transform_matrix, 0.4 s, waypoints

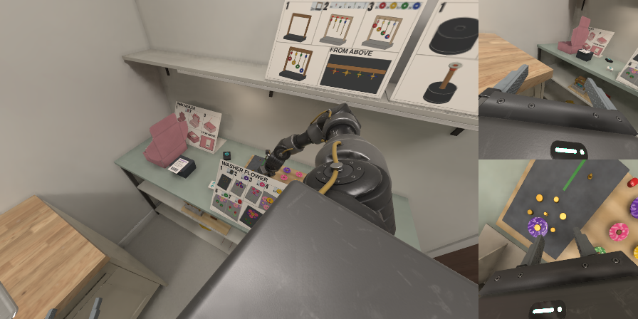R 402 -612 85, 32 -16 -93, -44 -90 0, 57. L 489 256 162, 81 -58 -7, -58 -81 -5, 110. Base. Head -48 45. Camera 104 -60 823, 47 -53 -71, -74 -67 0
right matrix: 0.836 -0.443 0.325 0.402 -0.412 -0.897 -0.162 -0.612 0.363 0.002 -0.932 0.085; gripper: 0.057
left matrix: 0.028 -0.579 0.815 0.489 -0.079 -0.814 -0.575 0.256 0.996 -0.048 -0.069 0.162; gripper: 0.110
base: 0.000 0.000 0.000
head: -0.837 0.785

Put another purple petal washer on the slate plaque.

right matrix: 0.701 -0.629 0.337 0.272 -0.565 -0.777 -0.276 -0.696 0.436 0.002 -0.900 0.089
left matrix: 0.029 -0.579 0.815 0.489 -0.080 -0.814 -0.575 0.256 0.996 -0.048 -0.070 0.162
